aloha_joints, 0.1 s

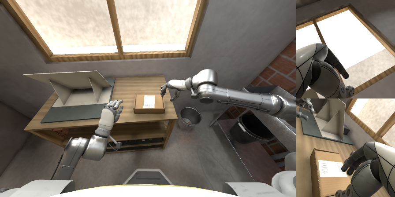R joints 49 67 -58 133 59 -42 28, 545 -113 949, 6 22 -97, 56 80 22, 42, tips 14 22 134, 25 79 135, 6 80 136, -11 81 132. L joints -19 25 -10 144 163 13 -143, 467 150 966, 91 -24 -34, -33 8 -94, 9, tips 16 -33 134, 16 -69 136, 7 -47 80, -11 -43 71. Torso joints 693. Base. Head 1 48. Camera 132 0 1390, 67 1 -74, 1 -100 0
[-0.339, 0.430, -0.170, 2.513, 2.849, 0.233, -2.498, 0.09, 0.016, -0.033, 0.134, 0.016, -0.069, 0.136, 0.007, -0.047, 0.080, -0.011, -0.043, 0.071, 0.863, 1.161, -1.005, 2.321, 1.025, -0.735, 0.481, 0.40, 0.014, 0.022, 0.134, 0.025, 0.079, 0.135, 0.006, 0.080, 0.136, -0.011, 0.081, 0.132, 0.693, 0.000, 0.000, 0.000, 0.009, 0.834]

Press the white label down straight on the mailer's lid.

[-0.339, 0.429, -0.170, 2.512, 2.848, 0.233, -2.499, 0.09, 0.015, -0.033, 0.134, 0.017, -0.068, 0.135, 0.006, -0.047, 0.080, -0.011, -0.044, 0.070, 0.737, 1.217, -0.920, 2.367, 0.885, -0.721, 0.663, 0.40, 0.014, 0.022, 0.134, 0.025, 0.079, 0.135, 0.006, 0.080, 0.136, -0.011, 0.081, 0.132, 0.693, 0.000, 0.000, 0.000, 0.009, 0.833]
